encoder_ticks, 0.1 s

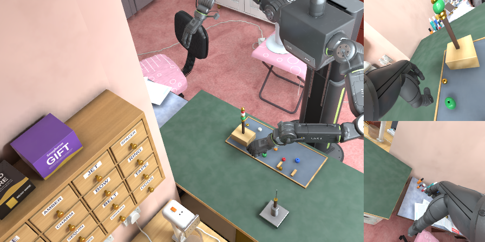R joints -1 108 13 121 89 -61 39, 456 -350 316, 0 0 -100, 100 0 0, 81, tips 13 -10 103, 18 89 104, 3 90 105, -11 90 102, -24 88 86. L joints 38 55 -51 104 60 -45 7, 535 195 63, 9 -12 -99, -81 56 -14, 12, tips 14 -22 90, 15 -56 92, 5 -37 63, -9 -34 56, -18 -33 50. Torso joints 769. Base. Camera 1162 920 1433, -26 -60 -76, -83 53 -14
2041,3272,2196,3428,3061,1356,2494,81,13,-10,103,18,89,104,3,90,105,-11,90,102,-24,88,86,2485,2670,1463,3237,2730,1533,2125,12,14,-22,90,15,-56,92,5,-37,63,-9,-34,56,-18,-33,50,769,0,0,2048

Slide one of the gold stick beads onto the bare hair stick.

2042,3272,2196,3428,3061,1355,2494,81,13,-10,103,18,89,104,3,90,105,-11,90,102,-24,88,86,2536,2634,1423,3194,2828,1485,1955,12,14,-22,89,14,-57,91,5,-37,63,-9,-34,56,-18,-33,50,769,0,0,2048
